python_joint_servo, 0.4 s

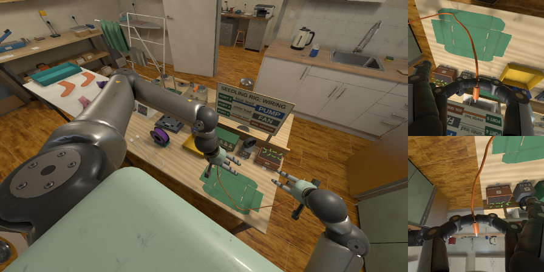R joints -5 -2 3 132 -56 -93 -36, 487 -192 260, 57 -5 -82, 5 100 -3, 1, tips 0 -13 129, 23 93 136, 0 6 131, -23 93 136. L joints 84 47 -100 135 -73 -29 92, 415 144 262, 29 -14 -95, -10 98 -18, 0, tips 0 12 129, 23 -86 141, 0 -6 131, -23 -86 141. Torso joints 915. Base. Camera 118 41 836, 53 34 -78, 53 -85 0
right.servo_j([-0.088, -0.033, 0.048, 2.299, -0.969, -1.627, -0.632])
right.gripper.move(0.001)
right.move_thumb(0.000, -0.013, 0.129)
right.move_index(0.023, 0.093, 0.136)
right.move_middle(0.000, 0.006, 0.131)
right.move_ring(-0.023, 0.093, 0.136)
left.servo_j([1.467, 0.821, -1.739, 2.363, -1.270, -0.511, 1.597])
left.gripper.move(0.000)
left.move_thumb(0.000, 0.012, 0.129)
left.move_index(0.023, -0.086, 0.141)
left.move_middle(0.000, -0.006, 0.131)
left.move_ring(-0.023, -0.086, 0.141)
torso.move(0.915)
base.move(0.000, 0.000, 0.000)

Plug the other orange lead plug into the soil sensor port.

right.servo_j([-0.091, -0.035, 0.051, 2.302, -0.969, -1.626, -0.636])
right.gripper.move(0.000)
right.move_thumb(0.000, -0.009, 0.127)
right.move_index(0.023, 0.092, 0.137)
right.move_middle(0.000, -0.001, 0.127)
right.move_ring(-0.023, 0.092, 0.137)
left.servo_j([1.469, 0.818, -1.739, 2.365, -1.273, -0.512, 1.603])
left.move_thumb(0.000, 0.008, 0.127)
left.move_index(0.023, -0.086, 0.142)
left.move_middle(0.000, 0.001, 0.127)
base.move(0.050, 0.098, -0.071)
